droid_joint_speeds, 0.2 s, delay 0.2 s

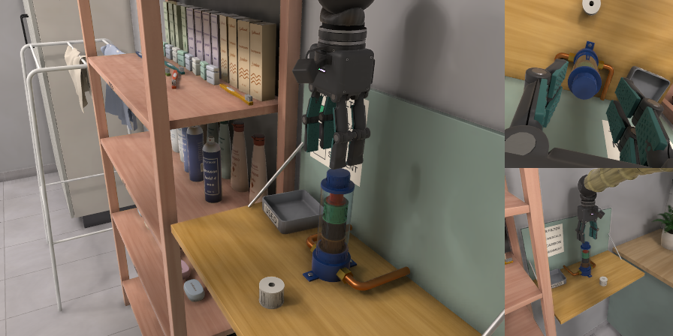R joints 142 16 -10 73 -6 -67 173, 844 -495 229, 0 0 -100, 14 99 0, 58. Torso joints 556. Camera 403 -951 482, 50 76 -42, 84 -55 0

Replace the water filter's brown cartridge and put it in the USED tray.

[-0.08, -0.20, -0.31, 0.03, 0.42, 0.01, -0.07, 0.48, 0.003]
